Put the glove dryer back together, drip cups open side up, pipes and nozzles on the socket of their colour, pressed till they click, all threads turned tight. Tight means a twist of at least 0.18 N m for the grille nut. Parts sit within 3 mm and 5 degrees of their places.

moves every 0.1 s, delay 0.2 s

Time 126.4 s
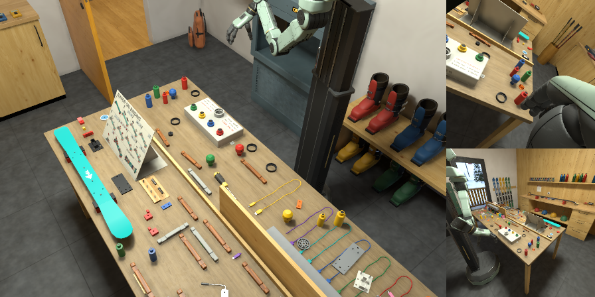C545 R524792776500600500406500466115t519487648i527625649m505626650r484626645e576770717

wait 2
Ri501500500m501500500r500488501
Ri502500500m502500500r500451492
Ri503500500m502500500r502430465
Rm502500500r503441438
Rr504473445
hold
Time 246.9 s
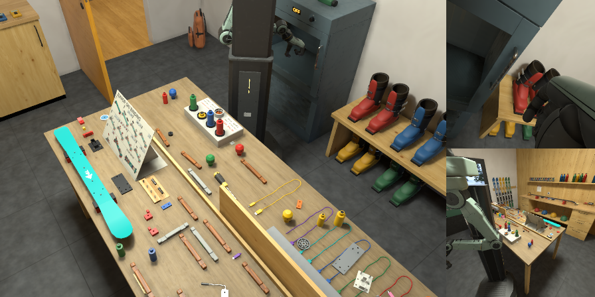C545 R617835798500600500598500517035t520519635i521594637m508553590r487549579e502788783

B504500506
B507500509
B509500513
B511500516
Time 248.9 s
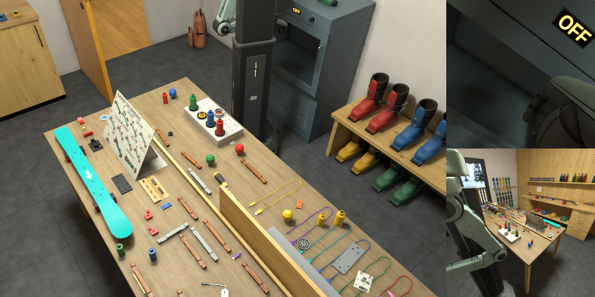C545 R592835873500600500583500555035t520519635i521594637m508553590r487549579e493788813

B544503552
B546503554
B547503555
B549503557
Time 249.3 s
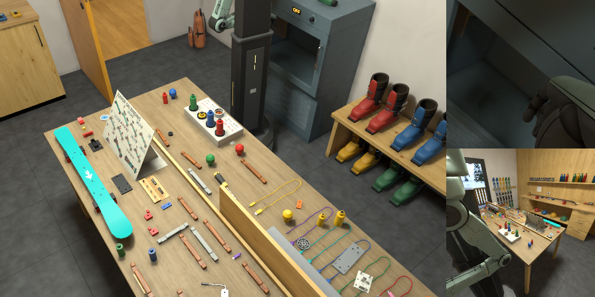C545 R574835900500600500573500568035t520519635i521594637m508553590r487549579e486788824

B550504559
B551504561
B551504560
B552504561
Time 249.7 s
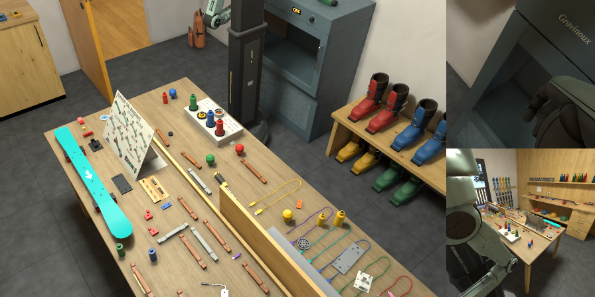C545 R547835926500600500559500581035t520519635i521594637m508553590r487549579e476788835

B554504563
B555504564
B555504565
B555504566
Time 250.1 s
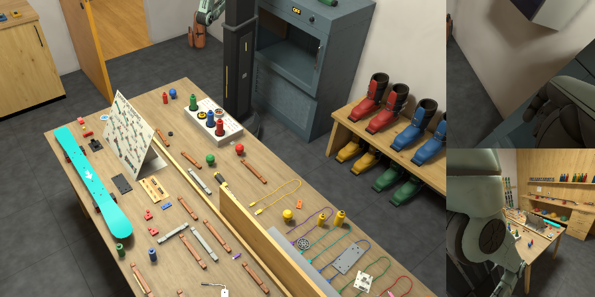C545 R514835948500600500541500591035t520519635i521594637m508553590r487549579e463788845

B556504567
B557504568
B558505568
B558505568
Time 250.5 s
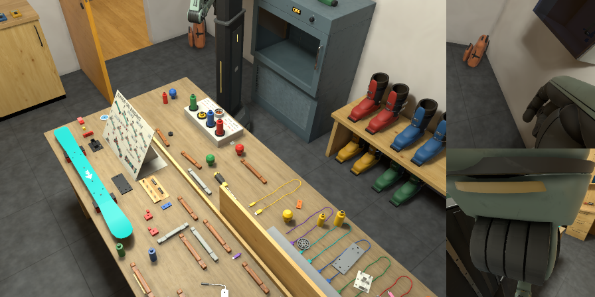C545 R475835963500600500520500598035t520519635i521594637m508553590r487549579e447788851

B557504566
B557504566
B558504568
B558505568
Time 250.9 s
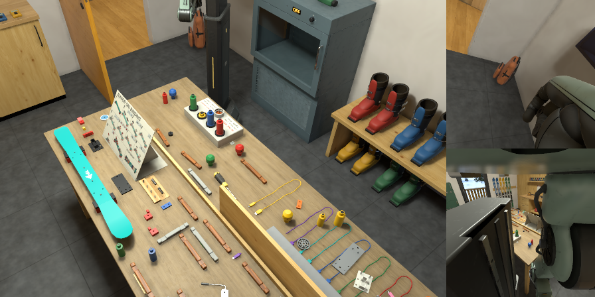C545 R432835970500600500498500600035t520519635i521594637m508553590r487549579e430788855

B558504567
B558504565
B557504566
B556504566
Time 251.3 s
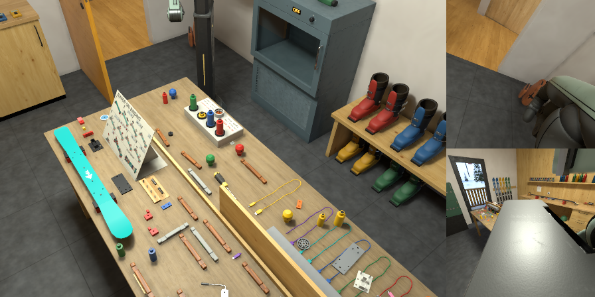C545 R383835966500600500473500596035t520519635i521594637m508553590r487549579e412788854

B556504564
B556504564
B555504563
B555503562
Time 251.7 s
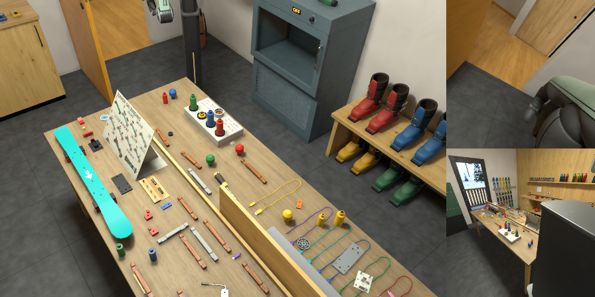C545 R348835955500600500455500589035t520519635i521594637m508553590r487549579e396788849

B554503560
B553503561
B552503560
B551503558
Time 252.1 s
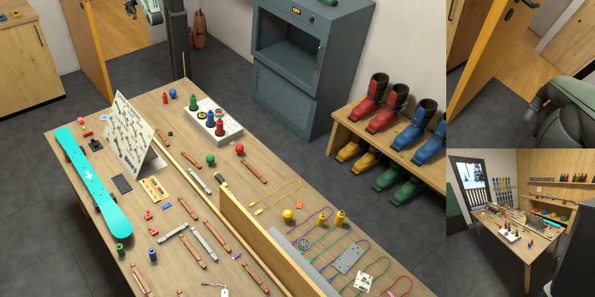C545 R308835932500600500436500577035t520519635i521594637m508553590r487549579e381788842

B549503557
B548502556
B547502553
B546502553
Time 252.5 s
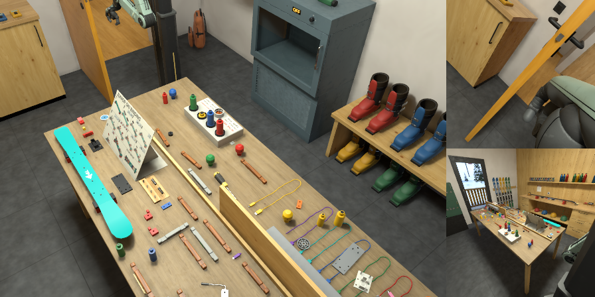C545 R284835911500600500424500565035t520519635i521594637m508553590r487549579e369788832

B545502553
B543502551
B541502549
B540502546
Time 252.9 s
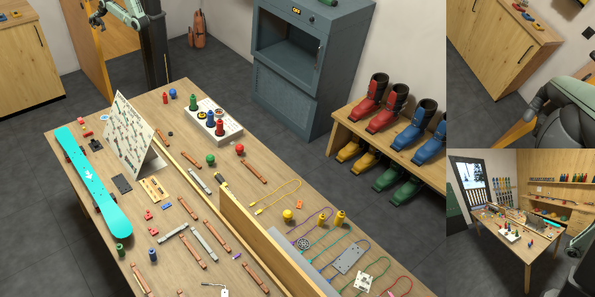C545 R263835884500600500414500551035t520519635i521594637m508553590r487549579e360788822

B539502544
B537501542
B535501540
B533501539
